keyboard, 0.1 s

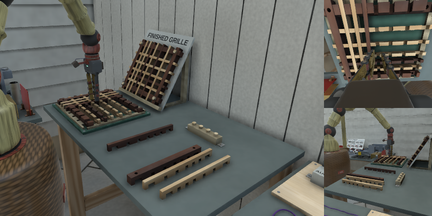R -311 458 1230, 1 100 0, 62 -1 -78, 22. Base. Camera 1386, 1 39 92, 100 -2 0

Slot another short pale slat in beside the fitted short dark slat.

> d15 r4 s19 z2
